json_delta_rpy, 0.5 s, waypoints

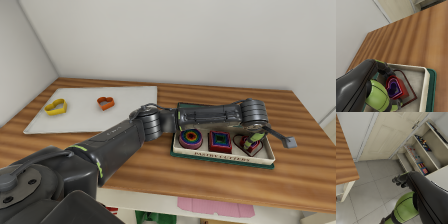R 330 -484 270, 1 0 -100, 87 -49 1, 96, tips 15 -12 123, 21 106 124, 4 106 125, -13 107 122, -28 104 102. L 546 -65 35, 0 1 -100, -91 42 1, 50, tips 15 -14 124, 24 -79 125, 6 -78 125, -10 -43 56, -22 -42 51. Base. Head 30 44. Camera 93 38 522, 62 36 -69, 50 -87 0

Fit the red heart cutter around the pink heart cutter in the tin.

{"right": {"position": {"x": 0.0, "y": -0.1, "z": 0.0}}, "left": {"position": {"x": 0.0, "y": 0.0, "z": 0.2}, "grip": 0.67, "thumb": {"thumb_x": 0.0, "thumb_y": 7.2, "thumb_z": 0.1}, "index": {"index_x": 0.2, "index_y": -7.4, "index_z": 0.2}, "middle": {"middle_x": 0.0, "middle_y": -8.7, "middle_z": 0.2}, "ring": {"ring_x": 0.5, "ring_y": 2.7, "ring_z": 4.7}, "little": {"little_x": 0.5, "little_y": 2.1, "little_z": 3.6}}, "head": {"pan": 0.1, "tilt": 0.0}}
